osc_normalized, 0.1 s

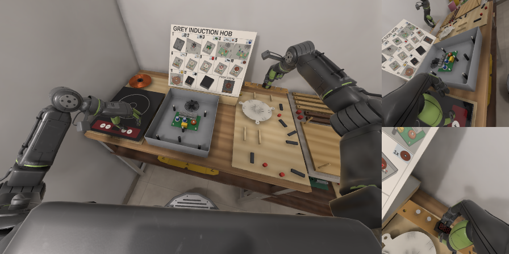R 685 -370 133, -5 1 -100, 96 -27 -5, 14, tips 14 33 124, 23 62 125, 5 62 125, -10 43 56, -22 42 51. L 406 277 108, 4 -2 -100, -54 84 -4, 37, tips 15 -21 124, 23 -73 125, 7 -72 125, -10 -40 66, -22 -39 60. Base. Head 3 55. Camera 96 4 555, 57 3 -82, 5 -100 0

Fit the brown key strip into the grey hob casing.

[0.000, 0.000, 0.000, 0.000, 0.000, 0.000, 1.00, 0.000, 0.000, 0.000, 0.000, 0.000, 0.000, 0.000, 0.000, 0.000, 0.000, 0.000, 0.000, 0.000, 0.000, 0.000, -0.004, -0.027, -0.001, -0.001, -0.001, 0.012, 0.23, 0.000, 0.000, 0.000, 0.000, 0.000, 0.000, 0.000, 0.000, 0.000, 0.000, 0.000, 0.000, 0.000, 0.000, 0.000, -0.006, 0.045, -0.009, 0.000, 0.000]
